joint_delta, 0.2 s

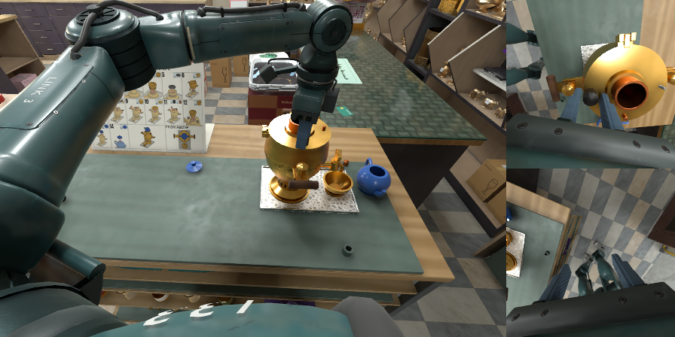R joints 135 70 -113 124 113 -98 88, 335 -288 311, -1 0 -100, -57 -82 0, 72. L joints 101 23 -93 82 99 -92 149, 516 92 248, 1 1 -100, 100 2 1, 32. Torso joints 482. Base. Head 23 44. Camera 105 32 544, 66 28 -70, 39 -92 0

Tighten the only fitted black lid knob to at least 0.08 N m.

L500500500500500500495489 B500500500
